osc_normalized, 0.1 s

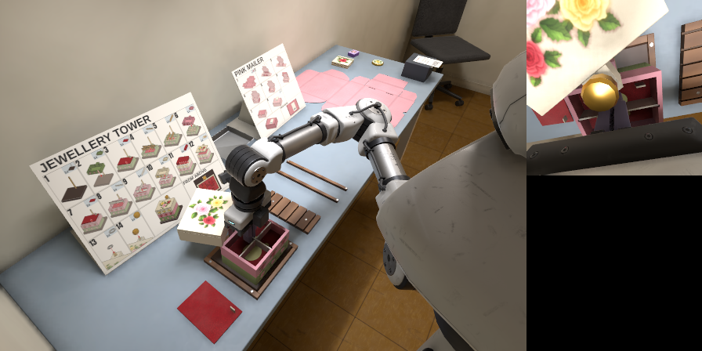R 525 194 880, -1 0 -100, 39 -92 0, 2. Base. Camera 112 413 1525, 62 -38 -69, -51 -86 1

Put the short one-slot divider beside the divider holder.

[0.000, 0.000, 0.025, 0.000, 0.000, 0.000, 1.00, 0.000, 0.000, 0.000]
